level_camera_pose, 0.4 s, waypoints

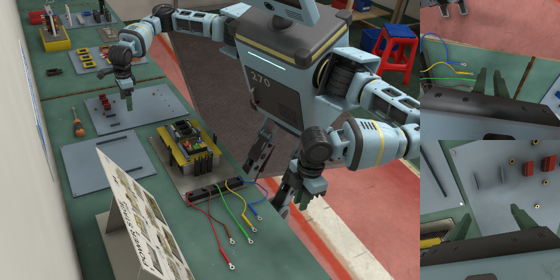R -318 826 1317, 1 100 0, -44 0 90, 88. L 281 769 721, 0 100 -1, 38 0 -93, 17. Base. Camera 911, 2 61 79, 100 -3 0
R421707579501600500456500590088 L570692430500600499538500407017 B500500500

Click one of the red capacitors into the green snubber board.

R395712596501600501455499589088
